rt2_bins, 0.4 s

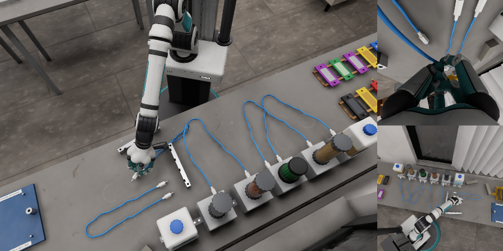R 701 -46 99, 48 -14 -87, 83 -25 50, 24, tips 0 25 105, 10 -2 144, -15 -19 78, 4 -9 124, -9 -2 144. Base. Camera 930 208 1097, -42 -9 -90, -21 98 0

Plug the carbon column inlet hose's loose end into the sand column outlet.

0 79 162 154 128 128 183 206 128 128 128 128 128 128 128 128 128 128 128 128 128 128 128 128 128 128
